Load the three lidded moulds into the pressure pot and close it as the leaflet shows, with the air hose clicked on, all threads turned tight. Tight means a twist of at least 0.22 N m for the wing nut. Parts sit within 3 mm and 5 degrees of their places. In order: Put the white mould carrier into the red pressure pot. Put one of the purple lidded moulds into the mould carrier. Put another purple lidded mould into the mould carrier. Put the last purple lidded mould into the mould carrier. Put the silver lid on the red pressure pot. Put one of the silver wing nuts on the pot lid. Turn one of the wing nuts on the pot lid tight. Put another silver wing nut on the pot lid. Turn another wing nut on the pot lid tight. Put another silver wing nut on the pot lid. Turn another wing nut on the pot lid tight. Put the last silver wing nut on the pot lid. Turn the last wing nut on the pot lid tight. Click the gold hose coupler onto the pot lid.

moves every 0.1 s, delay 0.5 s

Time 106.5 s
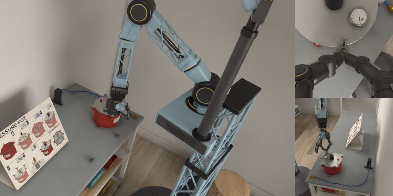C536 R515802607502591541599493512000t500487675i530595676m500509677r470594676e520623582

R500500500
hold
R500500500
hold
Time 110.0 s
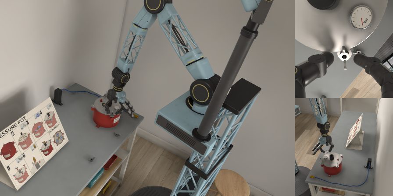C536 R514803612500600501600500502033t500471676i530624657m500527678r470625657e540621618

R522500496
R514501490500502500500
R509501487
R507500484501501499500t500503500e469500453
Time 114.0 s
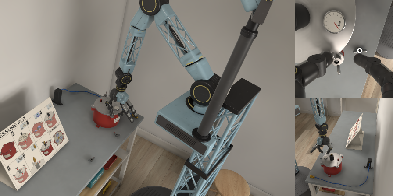C536 R521804614500600500593500464036t500468677i530624657m500527678r470625657e534620607

R478501522
R494501532t500497501
R513500527t500496501
R525500516t500496501
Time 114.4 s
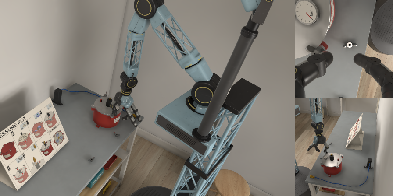C536 R523804603499600500591501458032t500471675i530624657m500527678r470625657e528619595

R527500502
R522500490
R515500486t500507499
R511501487t500512499
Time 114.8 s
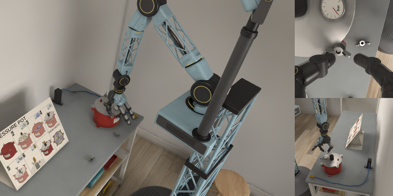C536 R516804611500600500591500459032t500472675i530624657m500527678r470625657e535621610

R507501489t500517498
Rt500522497
Rt500525495
Rt500528494
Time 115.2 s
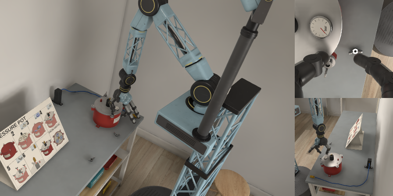C536 R525804612499600501591501458046t500458678i530624657m500527678r470625657e532619603

Rt500530493
Rt500532492
Rt500533491
Rt500534491
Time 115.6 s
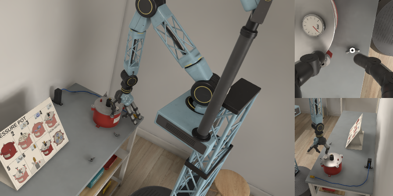C536 R525804611499600501590501457049t500455678i530624657m500527678r470625657e530619600

Rt500535490
Rt500536489
Rt500537488
Rt500538487
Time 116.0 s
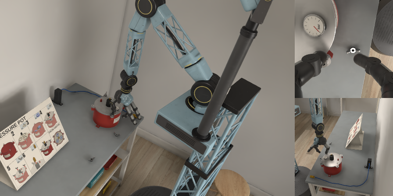C536 R525804611499600501590501456045t500459678i530624657m500527678r470625657e530619600

Rt500538486
Rt500538485
Rt500538485
Rt500538485
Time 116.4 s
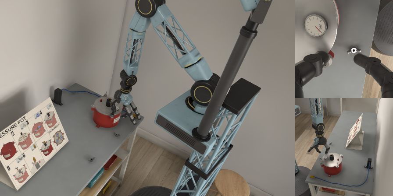C536 R524804612499600501590502456042t500462678i530624657m500527678r470625657e530619601

hold
R510500489
R505499496
R499497503t500522493m500498500
R498485506499496499500t500506498m500495500e526488525
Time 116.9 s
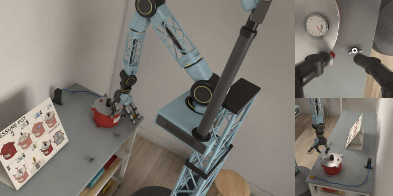C536 R524804612499600501590502456040t500464677i530624657m500527678r470625657e530619601

R498471504500493499500t500496500m500495500e535477519
R493466494501486499500t500492502m500495500e531473505
R488468485503479499500t500499501m500498499e521475492
R485475476503475499500t500506499i500497503m500493497r500498502e507480480
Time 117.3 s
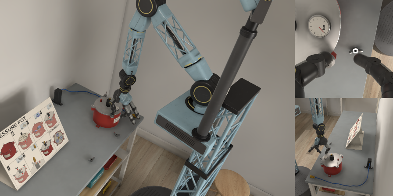C536 R522804613500600501590501457031t500473675i530624657m500527678r470625657e533620606

R485483470503473498500t500502500i500501500m500498500r500500499e496486472
R487491467504473498500t500503501e486492465
R487497468504473500500t500502501i500501499e481495459
R489501470504474500500t500503501e480499461
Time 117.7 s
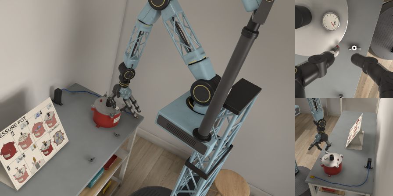C536 R520791611501600503597500476028t500470675i530624657m500522678r470624657e545609608

R491503472504476500500t500501500m500497500e483502467
R493505476503478500500m500499500e486503476
R494506479503479501500t500501500m500499500e490506489
R494507480503480501500t500502500i500504497m500501500r500503497e492507498
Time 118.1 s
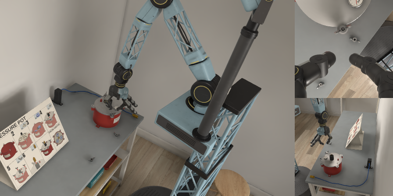C536 R514786598500600509599499517022t500474676i530624658m500520678r470620661e541604593

R493509478503478502500
R493511476503475502500t500502500i500502498r500503497
R493512476503473503500r500507494
R492512476503473503500r500507494
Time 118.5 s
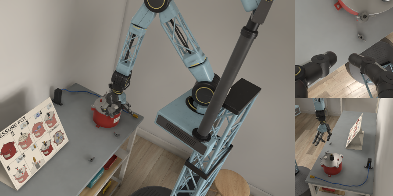C536 R511788587495599513587497549019t500476676i530622659m500518678r470619662e535606583

R493514476503474503500
R494515476503474504500
R494516477502473504500
R495516479501473504500
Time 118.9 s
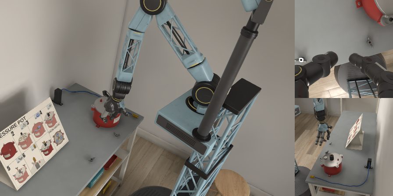C536 R508793577487598515563496578018t500478676i530625657m500519678r470618663e530611585

R494518478501473504500
R494519478501473505500
R493520479500474505500
R494521479499474504500
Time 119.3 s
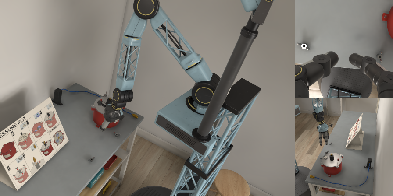C536 R506799566477597512527495596017t500478676i530625657m500519678r470624657e524620587

R494524479499473504500
R493527478499473505500
R493529480499475504500
R495530483499477503500
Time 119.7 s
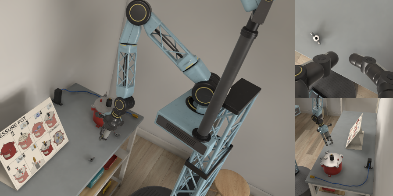C536 R503808556469595502487494599017t500478676i530625657m500519678r470625657e517632589

R496527489498482503500
R498522495498488502500
R500513500499494501500
hold
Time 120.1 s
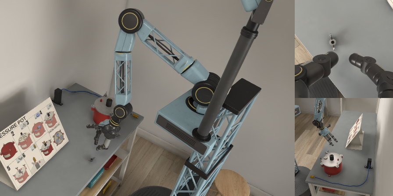C536 R500819546465593487449493586017t500478676i530625657m500519678r470625657e511646592

R500500501500500500500
hold
hold
R502501500500502500500
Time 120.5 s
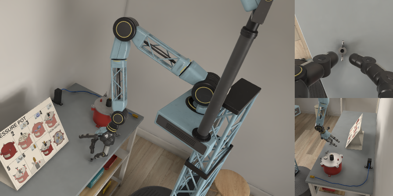C536 R499828542466592479433493574017t500478676i530625657m500519678r470625657e508657595

R503503500500504500500
R504505500500504500500
R504505500500504500500
R503505500500503500500
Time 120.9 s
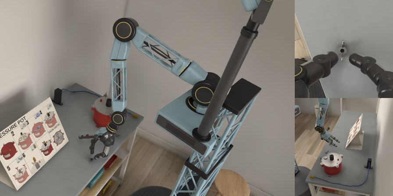C536 R499828542466592479433493574017t500478676i530625657m500519678r470625657e508657596

R501505500
R500505500
R500505500
R500505500
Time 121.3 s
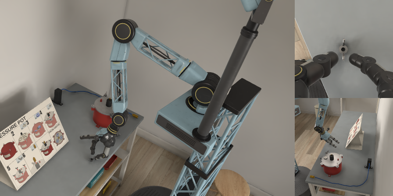C536 R500830542465592480437493578017t500478676i530625657m500519678r470625657e507659596

R500505500
R500505500
R500505500
R500504500
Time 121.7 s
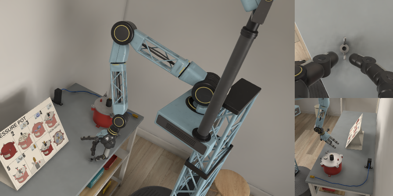C536 R501832542465592481438493578017t500478676i530625657m500519678r470625657e507662596

R500504500
R500500500
hold
hold
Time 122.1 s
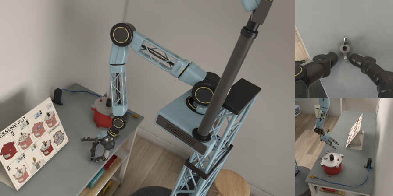C536 R501835542465592481438493578017t500478676i530625657m500519678r470625657e506664596

hold
hold
hold
Rt500501500m500498500
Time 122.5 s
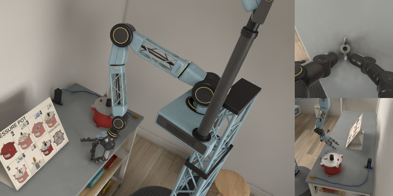C536 R500835542465592481438493578017t500479676i530625657m500519678r470625657e506665596

R500499501t500504500m500495500
hold
Rt500504500m500495500
Rt500504500m500495500
Rt500504500m500495500
Rt500504500m500495500
Rt500504500m500495500
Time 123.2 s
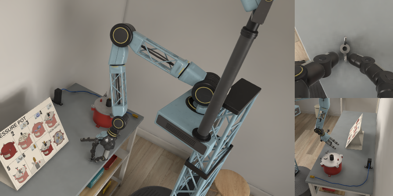C536 R500835542465592481438493578011t500481676i530625657m500516678r470625657e506664596

Rt500499500m500498499
Rt500504498i500498502m500492496r500499501
Rt500508496i500493506m500486493r500495504
Rt500511495m500483492r500491507
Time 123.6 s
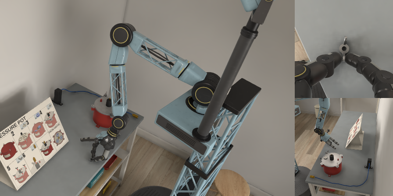C536 R500835542465592481438493578002t500485676i530625657m500511678r470625657e506664596

Ri500493506
Ri500492506r500492506
Ri500492506r500492506
Ri500492506r500492505
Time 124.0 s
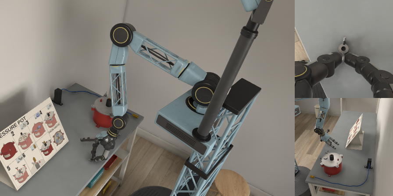C536 R500835542465592481438493578000t500486675i530623659m500509678r470623658e506664596

Rt500510496i500492505r500492505
R500498501r500492505
R500489505i500497502r500492505
R500479512i500496502r500492505
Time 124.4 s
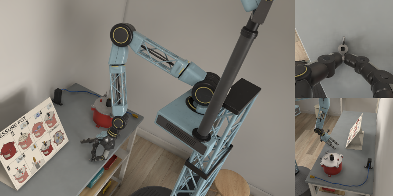C536 R500835542465592481438493578000t500486675i530613666m500508677r470613666e506664596

R499470526500499500500
R498465539
R497464548500498500500i500497501r500499500
R497464551i500496502r500501499
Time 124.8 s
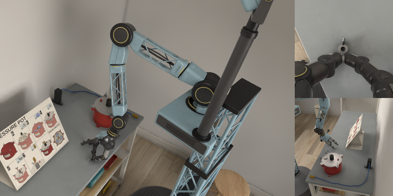C536 R500833543465592481438493578000t500486675i530606671m500508677r470603672e507662597

R497464552500498500500
R497464553499498500500i500496502r500498500
R498465553499498500500
R498467552500497500500r500497501
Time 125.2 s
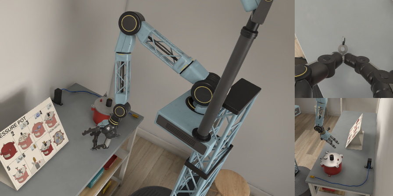C536 R499819558465592481437492577000t500487675i530601674m500508677r470598676e518645608

R498471550
R497476548500498500500
R497482551499498500500
R496488554
